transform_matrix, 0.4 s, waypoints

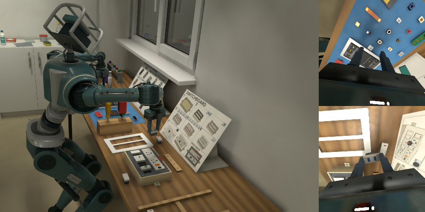R 416 -202 90, 0 0 -100, 98 22 0, 44. L 299 457 117, 0 -1 -100, 91 41 0, 48. Base. Camera -203 -1465 814, 42 82 -38, 90 -42 9
right matrix: -0.218 0.976 0.001 0.416 0.976 0.218 0.004 -0.202 0.003 0.002 -1.000 0.090; gripper: 0.044
left matrix: -0.412 0.911 -0.001 0.299 0.911 0.412 -0.005 0.457 -0.004 -0.003 -1.000 0.117; gripper: 0.048
base: 0.000 0.000 0.000

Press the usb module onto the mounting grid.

right matrix: -0.085 0.996 -0.004 0.332 0.996 0.085 -0.005 -0.340 -0.005 -0.004 -1.000 0.112; gripper: 0.033
left matrix: -0.412 0.911 -0.001 0.299 0.911 0.412 -0.004 0.457 -0.003 -0.003 -1.000 0.117
